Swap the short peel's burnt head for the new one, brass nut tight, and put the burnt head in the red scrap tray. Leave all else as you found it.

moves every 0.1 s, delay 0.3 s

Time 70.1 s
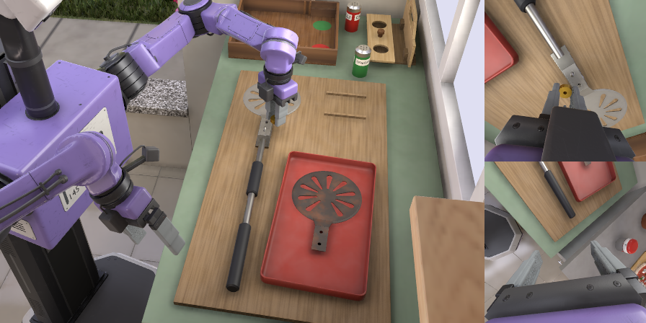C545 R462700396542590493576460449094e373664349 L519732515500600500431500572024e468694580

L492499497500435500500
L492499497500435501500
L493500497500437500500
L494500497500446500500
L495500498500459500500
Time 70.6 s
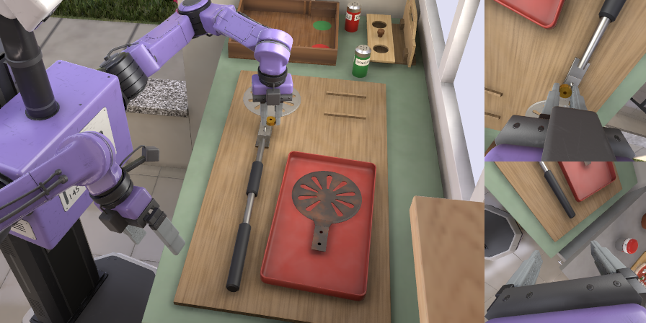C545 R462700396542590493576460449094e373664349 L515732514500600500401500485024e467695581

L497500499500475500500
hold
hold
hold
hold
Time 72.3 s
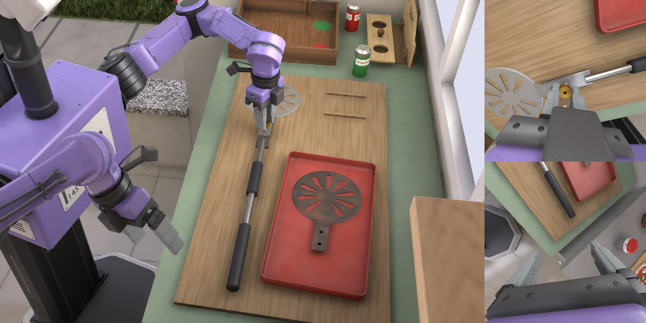C545 R461700396542590493576460449094e373664349 L512733514501600500439501421024e466696582

hold
hold
L500501500
hold
hold
L500502500
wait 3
L499501499
L499502500
L500502501
hold
L501501501
L502502501
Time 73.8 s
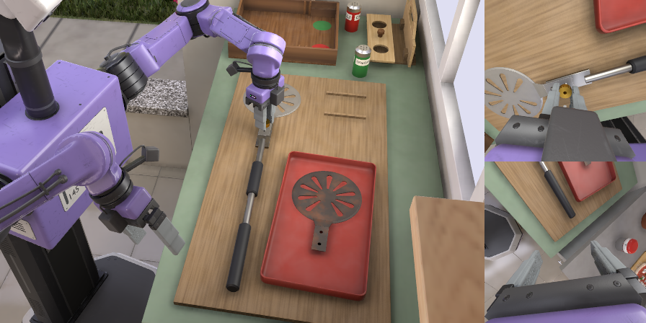C545 R462700396542590493576460449094e373664349 L512733514500600500439500421024e466696582

hold
L501502500
L501502499
L500502498
L499502498
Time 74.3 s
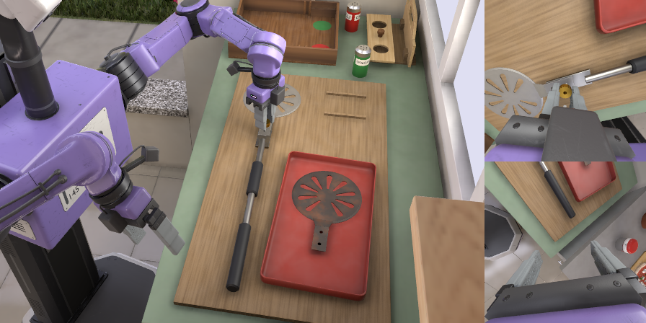C545 R461700396542590493576460449094e373664349 L512733514500600500439500421024e466696582

hold
L498501500
L499501500
hold
L500501500
hold
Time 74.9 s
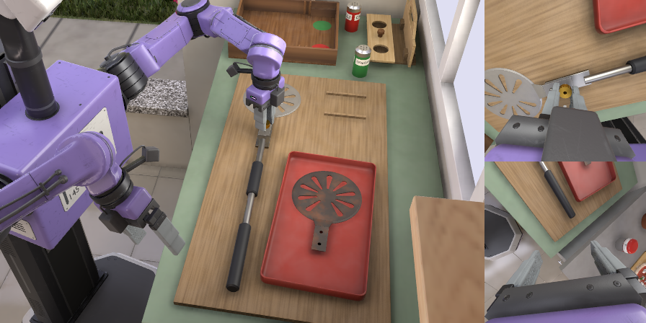C545 R462700396542590493576460449094e373664349 L512734514500600500439500421024e466696582

L500502500
L500502500
L500503500
hold
L500502500
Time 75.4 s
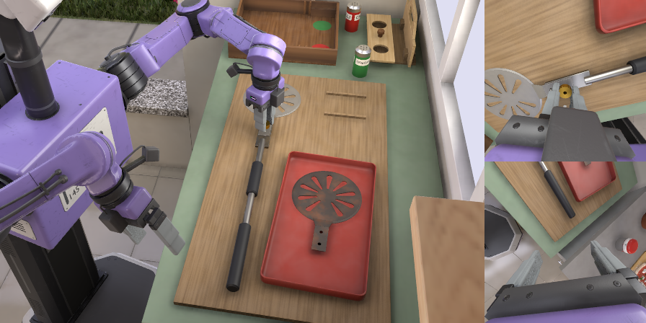C545 R462700396542590493576460449094e373664349 L512735514500600500439500421024e466696582

L500502500
L500503500
hold
L500502500
L500502500
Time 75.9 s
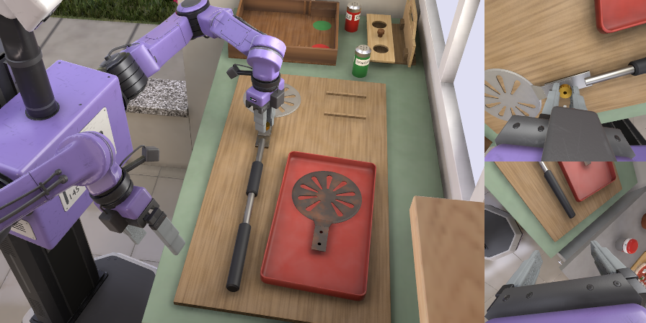C545 R462700396542590493576460449094e373664349 L512736514500600500439500421024e466697582

L500503500
L500504500
hold
L500503500
L500503500500500501500
L500502500
hold
L500500500500500500500
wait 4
L500500500500514500500
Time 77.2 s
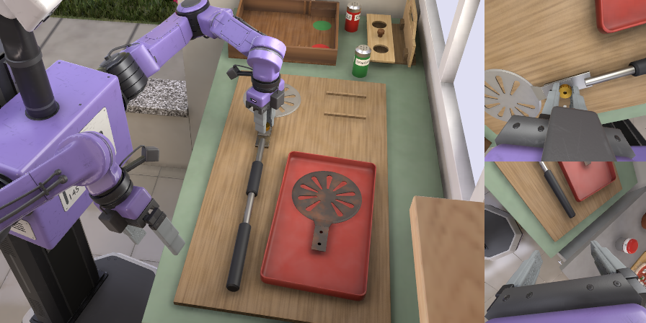C545 R462700396542590493576460449094e373664349 L512736514500600500439500421024e466697582

L500500500500530500500
L500500500500549500500
L500500500500561500500
L500500500500567500500
L500500500500570500500
L500500500500570500500
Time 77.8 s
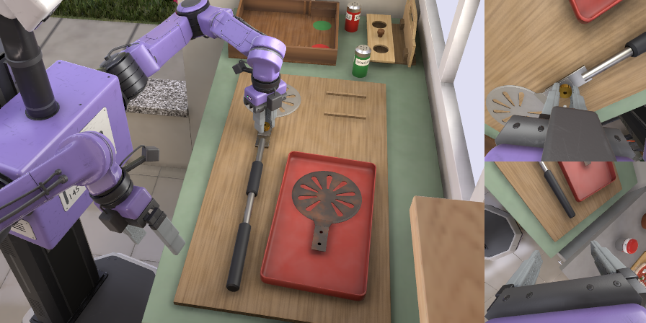C545 R462700396542590493576460449094e373664349 L512736514500600500414500448024e466697582

L500500499500570500500
L499500499500570500500
L499500500500571500500
L499500500500571500500
L500500500500571500500
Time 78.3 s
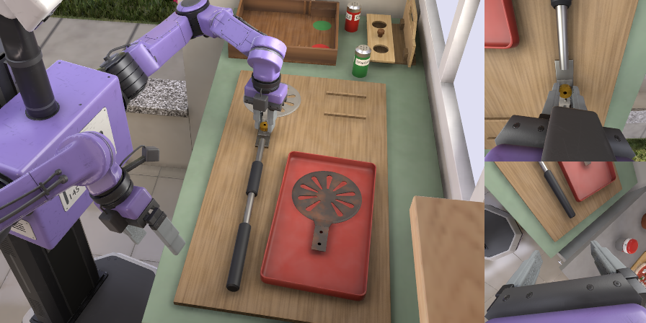C545 R462700396542590493576460449094e373664349 L512736514500600500411500546024e466696582

L500500500500570500500
L500500500500570500500
L500500500500570500500
L500500501500570500500
L500500501500570500500
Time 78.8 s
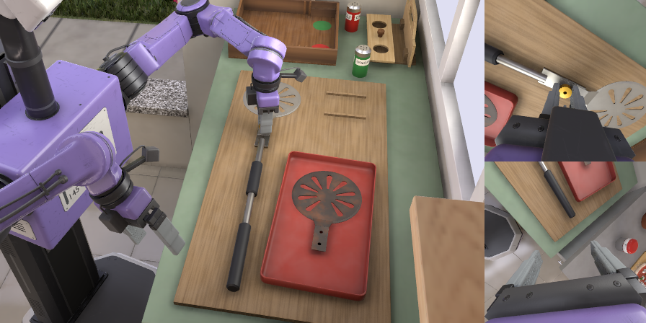C545 R462700396542590493576460449094e373664349 L512736513500600500495500600024e466696582

L500500501500570500500
L500500500500571500500
L500500500500571500500
L500500500500570500500
L500500500500570500500
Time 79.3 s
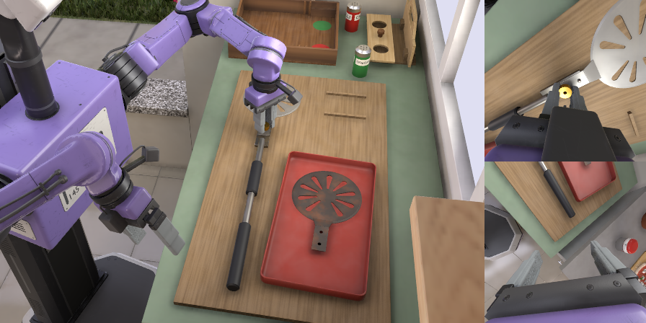C545 R462700396542590493576460449094e373664349 L512736513500600500584500555024e465695582

L500500500500570500500
L500500500500571500500
L500500500500570500500
L500500500500569500500e501503500
L500500500500562500500
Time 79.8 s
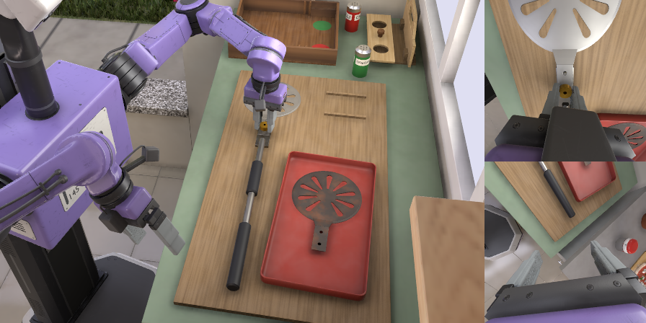C545 R462700396542590493576460449094e373664349 L512736513500600500590500456024e465694582

L500500500500549500510
L500500500500518500507
L500500500500486500500
L500500500500457500500
L500500500500441500500
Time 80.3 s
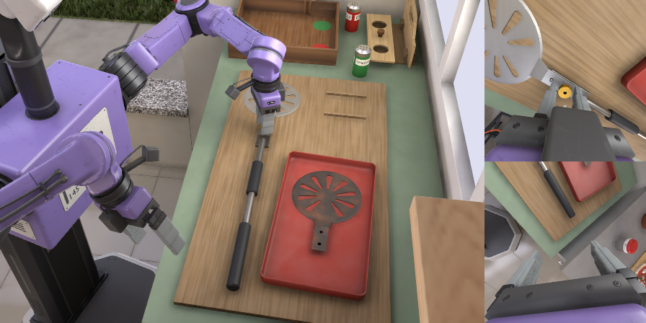C545 R462700396542590493576460449094e373664349 L512736514500600500521500402034e465695582

L500500500500432500500
L500500500500430500500
L500500500500429500500
L500500500500430500500
L500500500500430500500
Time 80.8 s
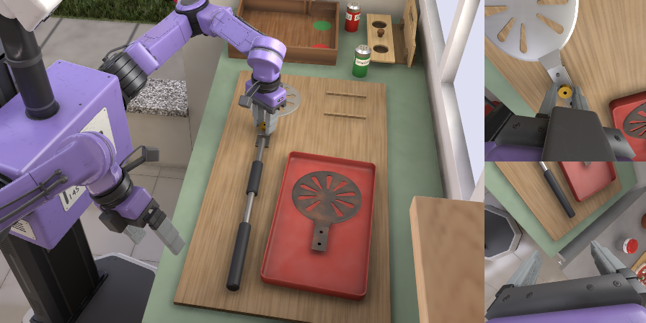C545 R462700396542590493576460449094e373664349 L512736513500600500584500446031e466695582

L500500500500430500500
L500500500500429500500
L500500500500429500500
L500500500500430500500
L500500500500430500500
